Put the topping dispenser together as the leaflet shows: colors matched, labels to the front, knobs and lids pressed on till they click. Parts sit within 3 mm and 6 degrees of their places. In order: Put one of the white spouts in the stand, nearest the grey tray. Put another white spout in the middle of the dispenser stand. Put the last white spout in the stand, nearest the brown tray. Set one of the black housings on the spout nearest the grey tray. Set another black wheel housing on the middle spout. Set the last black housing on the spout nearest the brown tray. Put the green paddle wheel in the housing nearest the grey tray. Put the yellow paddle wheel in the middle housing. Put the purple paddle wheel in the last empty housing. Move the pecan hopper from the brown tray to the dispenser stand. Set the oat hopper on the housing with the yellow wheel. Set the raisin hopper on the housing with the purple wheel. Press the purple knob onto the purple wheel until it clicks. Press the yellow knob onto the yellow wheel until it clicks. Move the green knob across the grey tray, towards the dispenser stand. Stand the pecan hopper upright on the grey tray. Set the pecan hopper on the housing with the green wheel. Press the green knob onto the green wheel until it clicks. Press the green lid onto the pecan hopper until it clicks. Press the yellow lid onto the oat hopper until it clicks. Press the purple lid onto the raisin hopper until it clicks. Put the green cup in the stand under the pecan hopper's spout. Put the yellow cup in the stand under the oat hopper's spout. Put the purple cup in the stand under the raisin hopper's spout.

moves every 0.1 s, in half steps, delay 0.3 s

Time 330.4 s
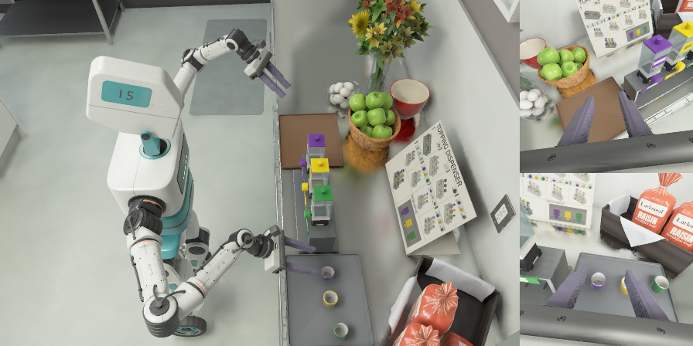C552 R532803388584555501501500400068e425754333 L512761551567569474464500407044e417760602

R527542401499500494500
R526540404500500491500
R523536412500500491500
R520532425499502494500
R517522450500502496500
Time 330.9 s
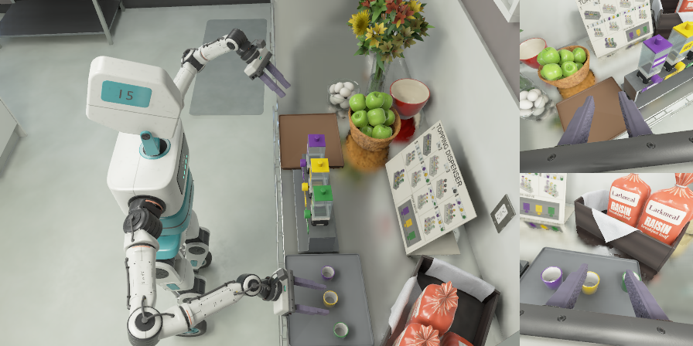C552 R540815361587549502502500400068e415762330 L512761551567569474464500407044e417760602

R510512473
R504504489499500498500
hold
hold
R510510502
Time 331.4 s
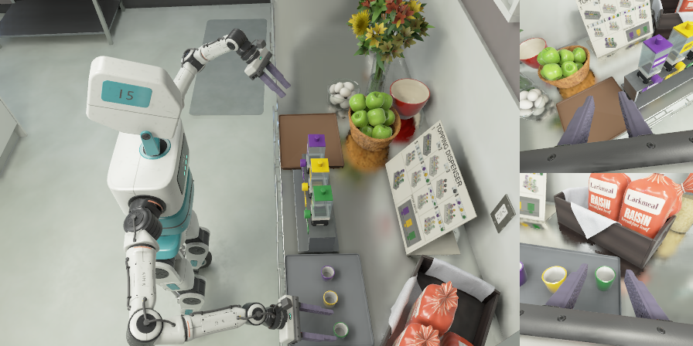C552 R543820349589545501502500400068e415763330 L512761551567569474464500407044e418760602

R519524502
R533544500
R542554500
R536548501503500501500
R524532500
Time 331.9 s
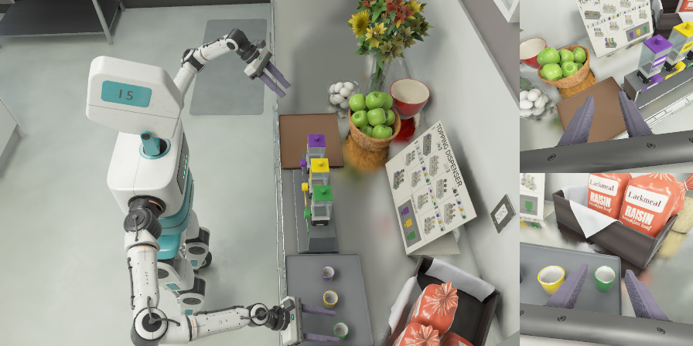C552 R547825349589545501502499400068e421764331 L512761551567569474464500407044e418760602

R511514499
R503504501
hold
hold
R500500500500502500475
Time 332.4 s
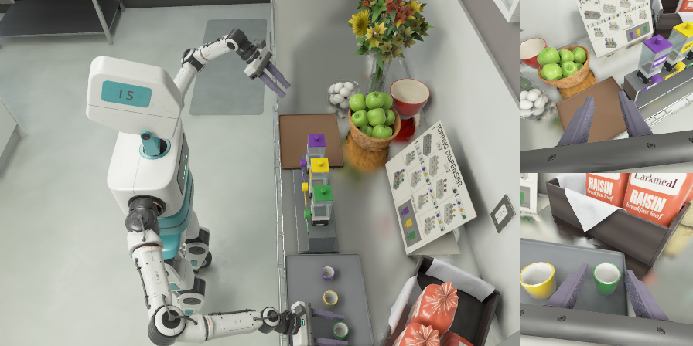C552 R553833349589545502502501400068e428768334 L512761551567569474464500407044e418760602

hold
hold
hold
hold
hold
hold
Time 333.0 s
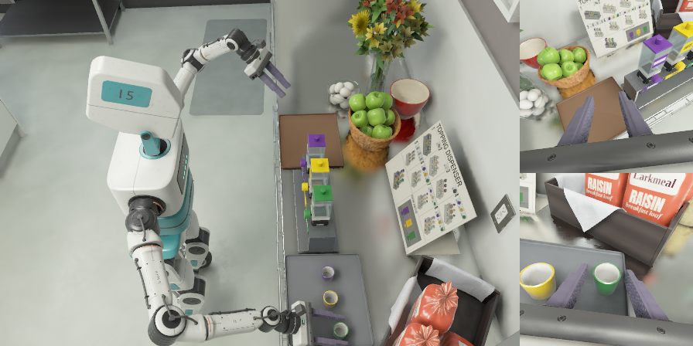C552 R553833349589545501501501400051e428768334 L512761551567569474464500407044e418760602

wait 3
R495482504
R489460510
R471440529
R453434555
R444444574
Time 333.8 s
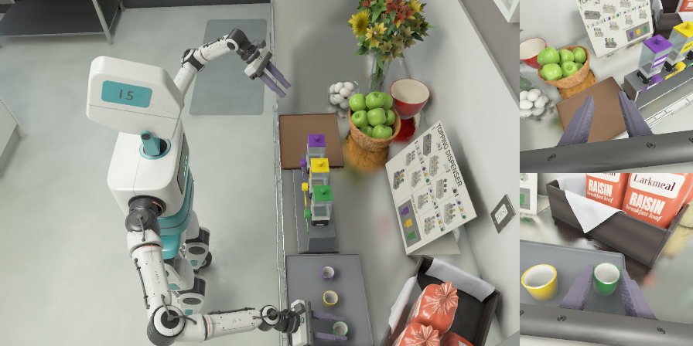C552 R552829350589545501501501400046e426766333 L512761551567569474464500407044e418760602

R445460585e473492495
R451480593e496494500
R454498601e518496505
R458510603e537500509
R460516603e551500516
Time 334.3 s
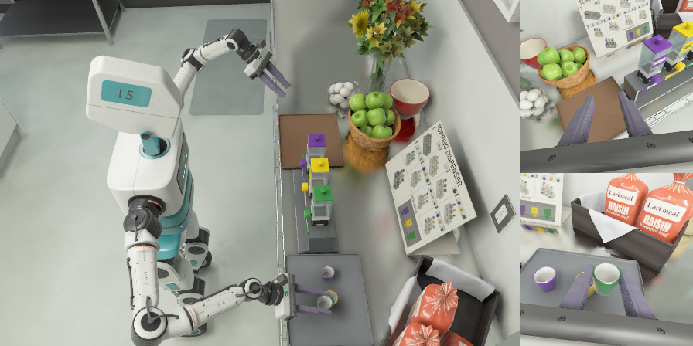C552 R538816370589546501500500400046e418762331 L512761551567569474464500407044e417760602

R460520603e566500524
R461520602
R467520604
R469522605
R476522606e600520573
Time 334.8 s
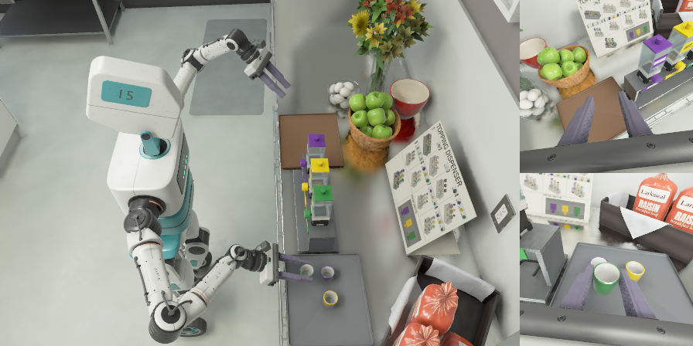C552 R526820399589545501501500400046e434762336 L512761551567569474464500407044e418760602

R484524607e599524589
R491524608e591526597
R497522603500498500500e573530596
R503516578e547524573
R506508546e525512544
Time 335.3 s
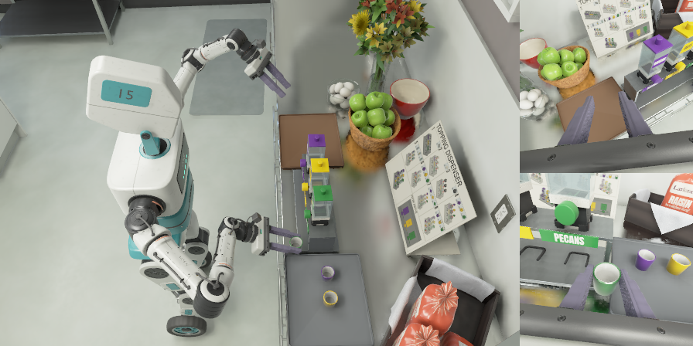C552 R521827428589545501500501400046e460769358 L512761551567569474464500407044e417760602

R505504520
hold
hold
hold
R506500499
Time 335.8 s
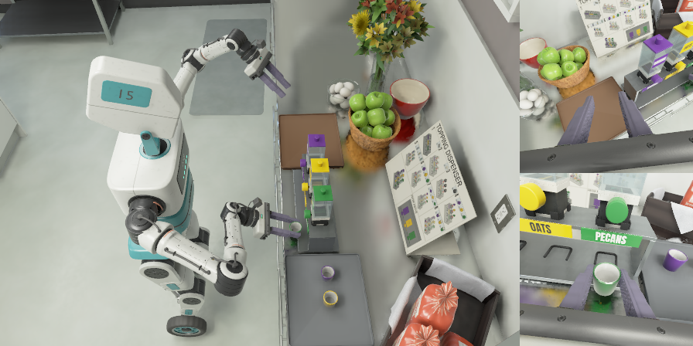C552 R522829440589545501501500400046e467772369 L512761551567569474464500407044e417760602

R515500500
R529500500
R540500501
R553500500500502500500e505490506
R560500501e507490510
R555502501e505492506
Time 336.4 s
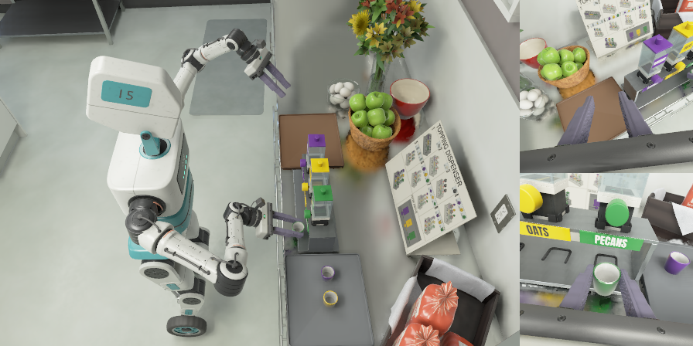C552 R526829440589545501501500400046e467772369 L512761551567569474464500407044e417760602

R545504501
R529506500
R513508500
R504506500
hold
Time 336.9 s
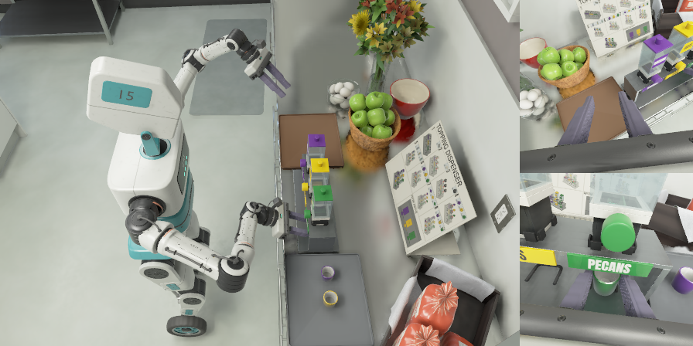C552 R540830440589545500500500400046e469771371 L512761551567569474464500407044e418761602

hold
R500500500500500500522
hold
hold
hold
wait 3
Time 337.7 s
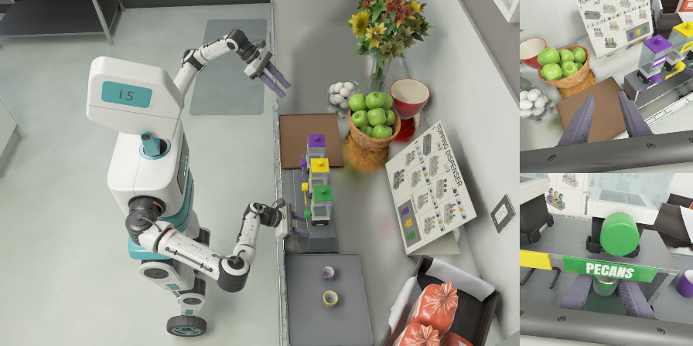C552 R541831440589545501500501400054e469771371 L512761551567569474464500407044e418761602

hold
R485496500
R467494500
R450492501
R436490501e497496495
R434490491
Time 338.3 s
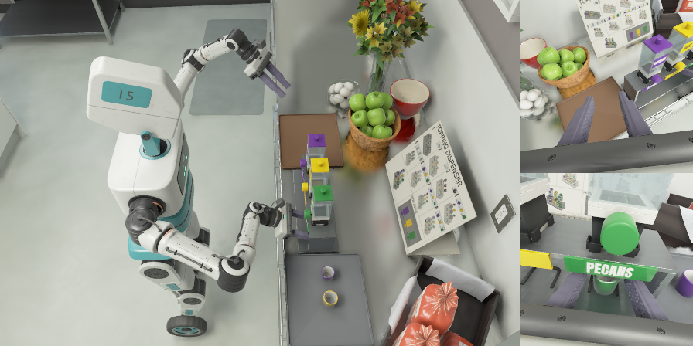C552 R539830440589545501500500400068e468772370 L512761551567569474464500407044e418761602

R441488477
R457490454
R471488434e459484435
R488486417e443472421
R500486405e426470413
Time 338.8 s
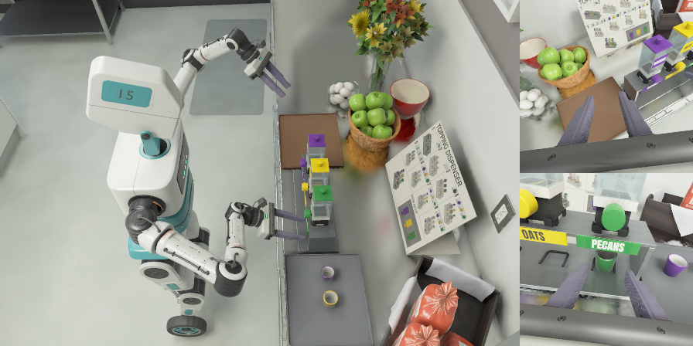C552 R523827437589545501501501400068e465771364 L512761551567569474464500407044e418760602

R512488397e411476413
R522488395e404480421
R530490393498500501500e405484434
R536490397e410490449
R540490400500500500500e421494464
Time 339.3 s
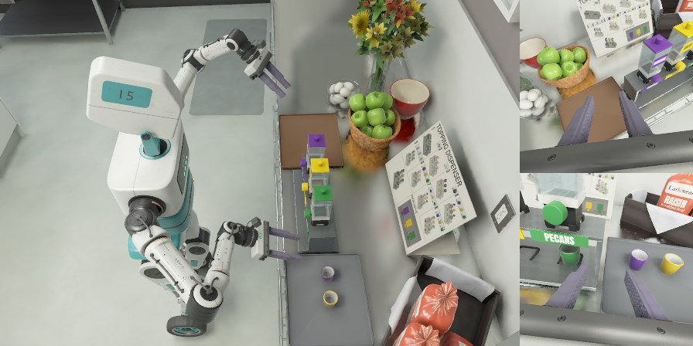C552 R522824412589545501501501400068e443764342 L512761551567569474464500407044e418760602

R541490404e435496475
R539492413e453496484
R535492429e469496490
R526494451
R514498474
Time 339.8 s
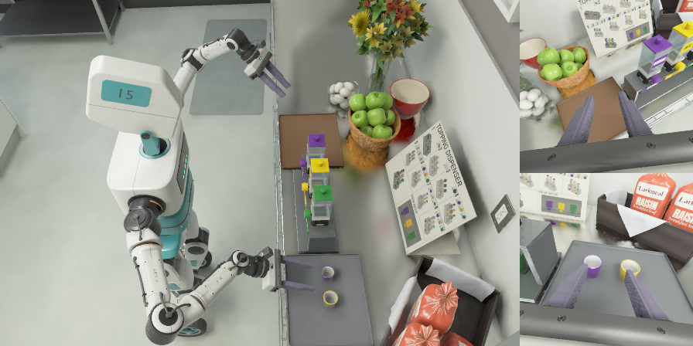C552 R532821384589546501501500400068e424763332 L512761551567569474464500407044e417760602

R506500489
hold
R500500500
hold
R501502502
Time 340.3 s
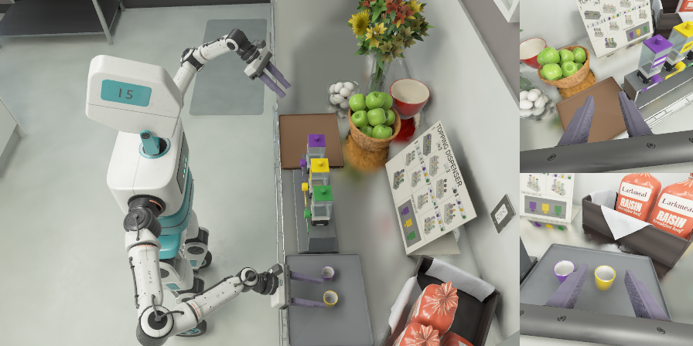C552 R537820375589546501501500400068e421762331 L512761551567569474464500407044e417760602

R510512502
R521524501500498500500
R534542502
R543554502
R538546502e549508519
R524530500
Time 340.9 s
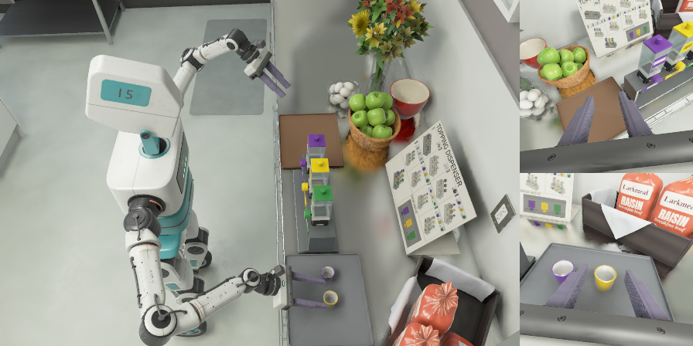C552 R540824375589545502502500400068e427764333 L512761551567569474464500407044e417760602

R511514499
hold
hold
hold
R500500500498500501475
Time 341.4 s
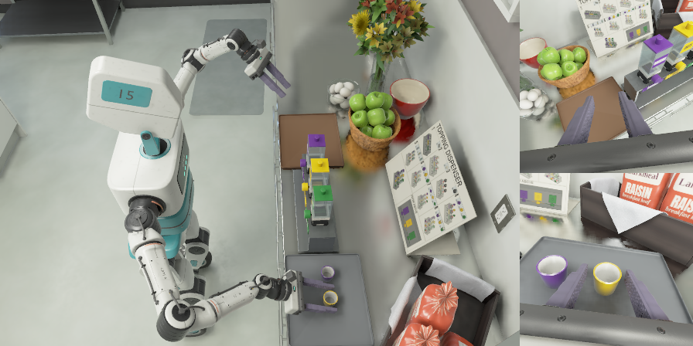C552 R548833375589545502502500400068e434765336 L512761551567569474464500407044e417760602

hold
hold
hold
hold
hold
hold
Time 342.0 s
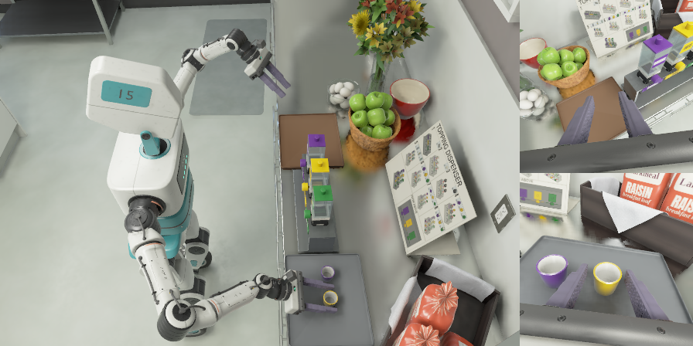C552 R548833375589546501502499400055e434765336 L512761551567569474464500407044e417760602

hold
R498486501
R491472504
R470466516
R451468532
R440472550
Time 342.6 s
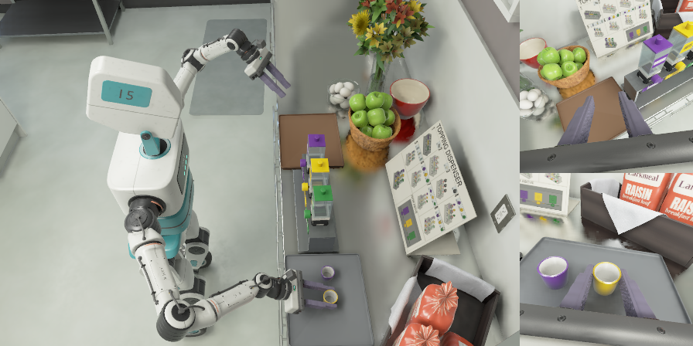C552 R547830376589546501502500400046e433764336 L512761551567569474464500407044e417760602

R438478566
R443486582e519500507
R449494594e549500519
R455498603e569502534
R460500604e582506548
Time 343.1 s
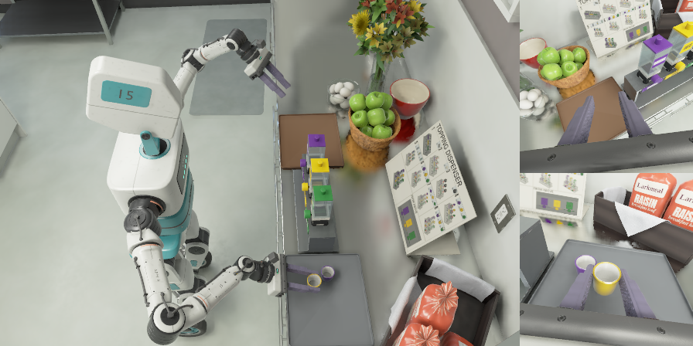C552 R531823391589546501502499400046e430763334 L512761551567569474464500407044e417760602

R470502607e594508564
R477506608e595518575
R484506609e591520588
R489506609e584524600
R494508611e573528605
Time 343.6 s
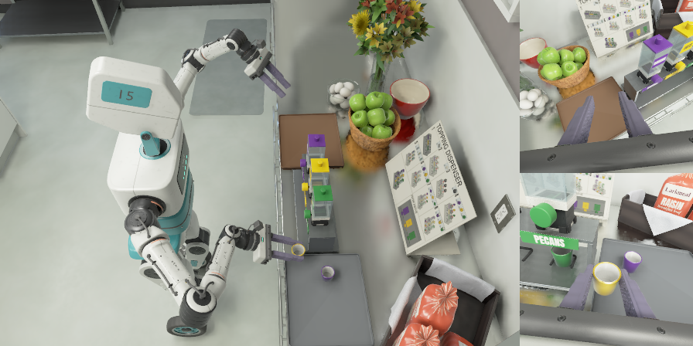C552 R521824420589546501502499400046e453766349 L512761551567569474464500407044e418761602

R496510610e561524608
R498512609502498499500e548524608
R501512607e536526605
R503512596e523526597
R505510582e514520582
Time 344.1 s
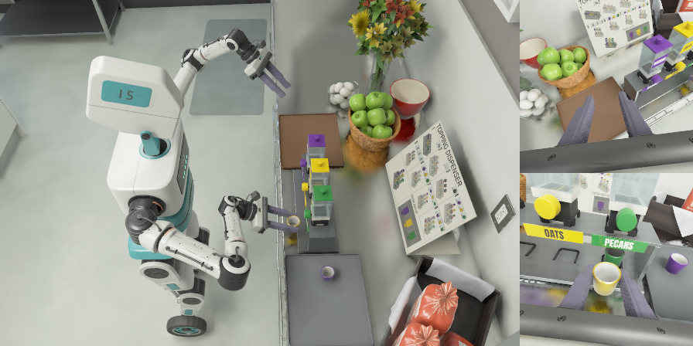C552 R520826450589546501502500400046e472773378 L512761551567569474464500407044e418760602

R506508555
R506504528
hold
R503500501
hold
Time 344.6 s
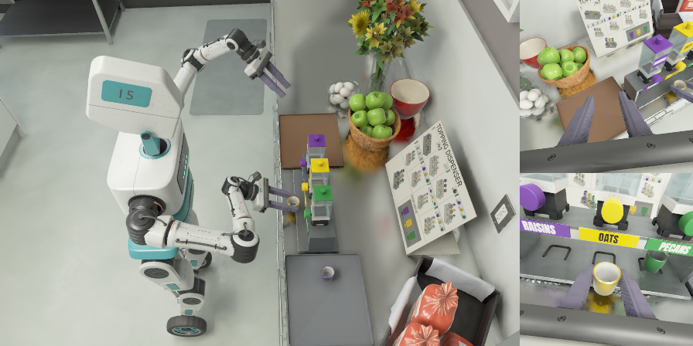C552 R521829468589546502502500400046e476777397 L512761551567569474464500407044e418760602

hold
R506500499
R515500500
R529500500
R540502501498502501500
R553502500e502492504
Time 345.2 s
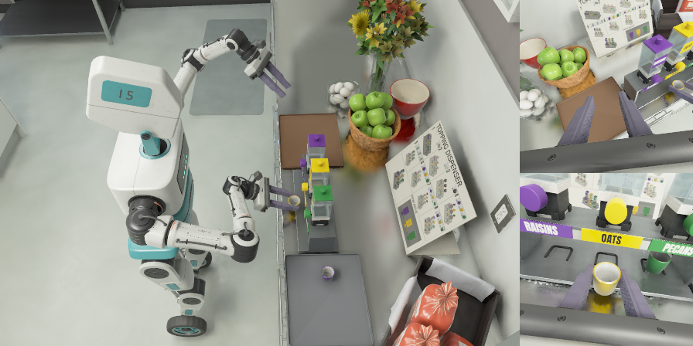C552 R522829469589545502502500400046e476777396 L512761551567569474464500407044e417760602

R560502501e503486501
R555502501
R545504501
R528508503
R513508500
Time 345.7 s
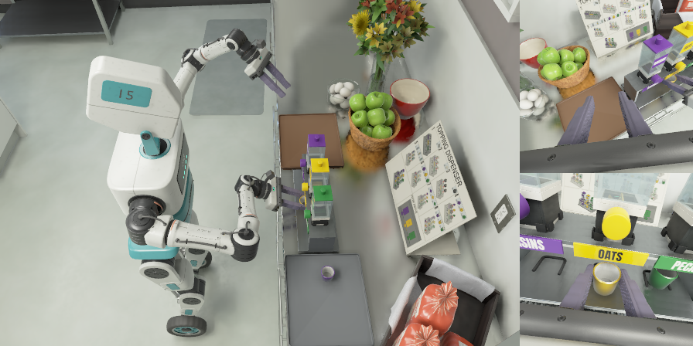C552 R536830469589546500501499400046e476775397 L512761551567569474464500407044e417760602

R504504500
R502502499
hold
hold
R500500500500500500522
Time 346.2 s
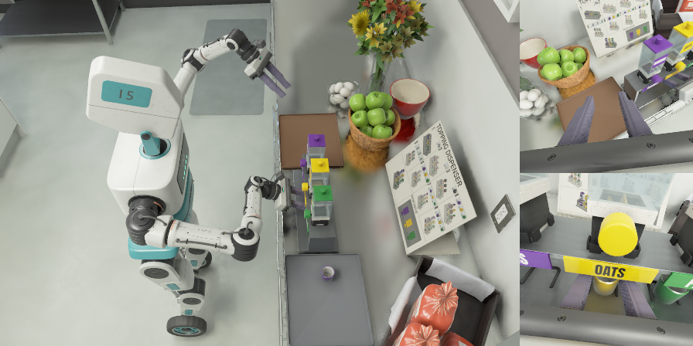C552 R541831469589546501501499400046e476776397 L512761551567569474464500407044e418760602

hold
hold
hold
hold
hold
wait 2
